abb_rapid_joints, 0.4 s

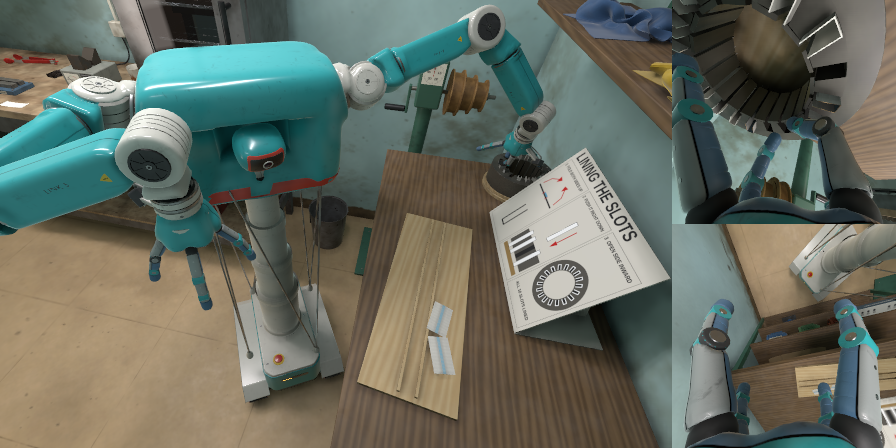R joints 84 43 -53 107 97 -107 -8, 401 -124 1185, 0 0 -100, 0 100 0, 126, tips 0 -73 123, 72 0 123, 0 72 123, -72 0 123. L joints 38 115 -100 79 -74 52 -69, 64 815 1002, -36 25 -90, 68 -59 -44, 14, tips 0 13 123, 96 0 108, 0 -14 124, -97 0 108. Torso joints 558. Base. Camera 767 -35 1605, -66 24 -71, 31 95 3
T_ROB_R: MoveAbsJ [83.6,42.9,-53.5,106.7,97.1,-107.1,-8.4], vmax, fine, tool0;
T_ROB_R: g_MoveTo 126.1;
T_ROB_R: Set_thumb [0.0,-72.6,123.2];
T_ROB_R: Set_index [72.4,0.0,123.3];
T_ROB_R: Set_middle [0.0,72.4,123.3];
T_ROB_R: Set_ring [-72.4,0.0,123.3];
T_ROB_L: MoveAbsJ [37.5,115.4,-99.6,79.4,-74.0,51.6,-69.1], vmax, fine, tool0;
T_ROB_L: g_MoveTo 13.6;
T_ROB_L: Set_thumb [0.0,13.4,122.9];
T_ROB_L: Set_index [96.2,0.0,108.4];
T_ROB_L: Set_middle [0.0,-13.6,123.6];
T_ROB_L: Set_ring [-96.7,0.0,108.0];
Set_torso [558.3];
Set_base [0.0,0.0,0.0];

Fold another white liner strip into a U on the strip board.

T_ROB_R: Set_thumb [0.0,-72.5,123.2];
T_ROB_R: Set_index [72.3,0.0,123.3];
T_ROB_R: Set_middle [0.0,72.3,123.3];
T_ROB_R: Set_ring [-72.3,0.0,123.3];
T_ROB_L: MoveAbsJ [37.9,114.9,-99.0,78.4,-73.8,52.7,-69.6], vmax, fine, tool0;
T_ROB_L: Set_thumb [0.0,13.7,123.6];
T_ROB_L: Set_index [96.1,0.0,108.5];
T_ROB_L: Set_middle [0.0,-13.7,123.6];
T_ROB_L: Set_ring [-96.5,0.0,108.2];
Set_base [0.0,0.1,0.0];
